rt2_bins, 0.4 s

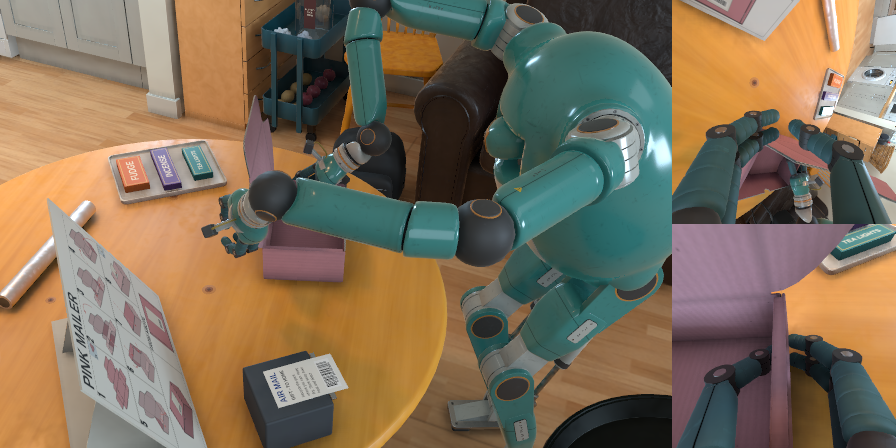R 569 -104 29, 74 -6 -67, -10 -99 -3, 4, tips 0 -10 142, 12 11 144, -12 11 144. L 689 198 179, 31 -61 -73, 34 -65 68, 9, tips 0 14 145, 12 -13 146, -12 -13 147. Base. Camera 640 1226 970, -10 -79 -60, -99 10 4

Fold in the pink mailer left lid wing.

0 128 128 128 128 128 128 255 128 128 128 128 128 128 128 128 128 97 103 128 148 138 156 248 128 127 128 128 129 128 128 129 128 128 128 128
